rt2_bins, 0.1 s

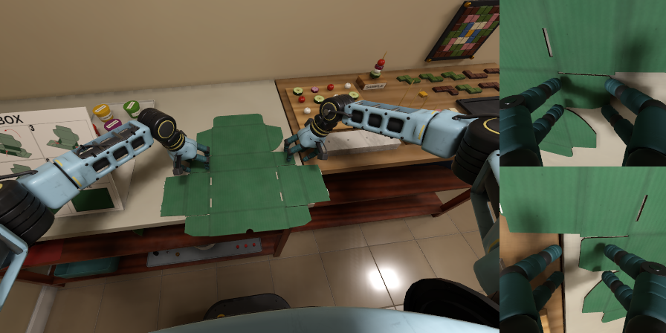R 562 -227 27, 13 28 -95, -9 96 28, 47, tips 19 -31 131, 19 32 131, -19 32 131, -19 -32 131. L 567 109 27, 15 -25 -96, 11 97 -23, 48, tips 19 33 131, 19 -32 131, -19 -32 131, -19 32 131. Base. Head -7 55. Camera 124 -8 604, 57 -8 -82, -13 -99 0

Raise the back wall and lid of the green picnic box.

0 129 133 131 128 128 128 130 128 128 128 128 128 128 128 128 128 128 128 128 128 128 128 128 128 128 147 128 128 128 128 128 128 128 128 128 128 128 128 128 128 128 128 128
